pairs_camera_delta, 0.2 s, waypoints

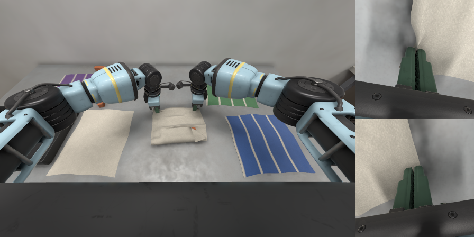R 88 -56 649, -1 57 82, 4 -82 57, 2. L -106 -43 640, 0 57 82, 10 81 -57, 3. Base. Head 0 55. Camera 1312, 0 -57 -82

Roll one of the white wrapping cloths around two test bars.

R: position x=+1 y=+3 z=+3 rotation rx=-0.6 ry=+0.4 rz=-0.3 grip=-2 | L: position x=-1 y=+3 z=+3 rotation rx=+0.1 ry=-0.1 rz=+0.1 grip=-3 | base forward=+0 left=+0 turn_left=+0.0 | head pan=+0.1 tilt=+0.0
